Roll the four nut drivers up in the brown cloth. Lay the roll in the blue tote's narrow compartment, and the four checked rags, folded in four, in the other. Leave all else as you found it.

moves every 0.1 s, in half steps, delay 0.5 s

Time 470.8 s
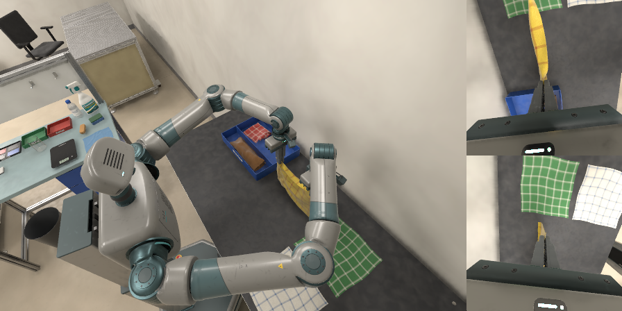C549 R551725376500600500414500450003e527668295 L523724423500600500414500450003e456664476

R463532480 L463532480e496514504
R463534480e500520477 L463534480
R463534480e497522480 L463532480
R463530480 L463532480
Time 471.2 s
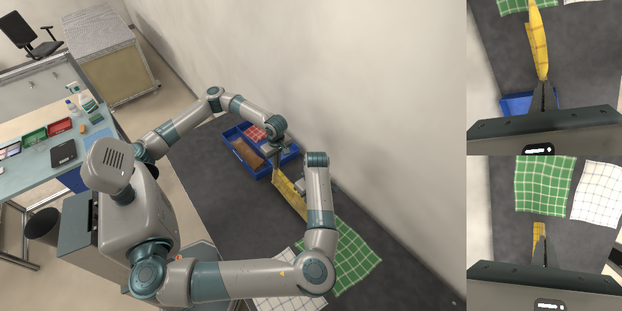C549 R545731373500600500414500450003e527671290 L518731420500600500414501449003e455667478

R462534478 L462534478
R463534480 L463534480
R463534480 L463534480
R463534480 L463534480
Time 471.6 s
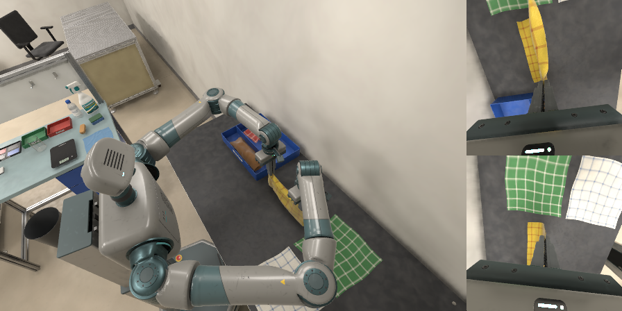C549 R539737370500600500414500450003e527674285 L512737416500600500414501449003e454669479

R463534480 L463534480
R463534480 L463534480
R463532480 L463534480
R465530481 L465532481
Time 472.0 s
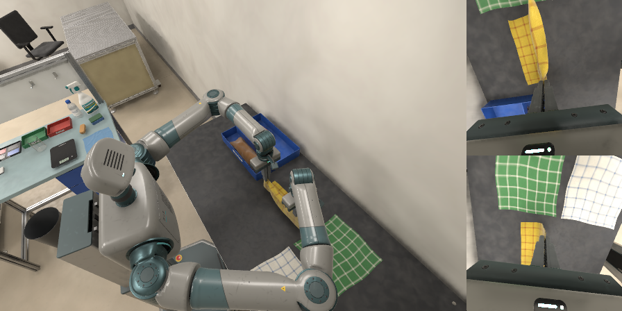C549 R533744366500600500414500450003e526678281 L505743413500600500414500449003e454672480

R468530481 L468530481
R469528483 L469528483
R470526484 L470526484
R470526484 L470526484
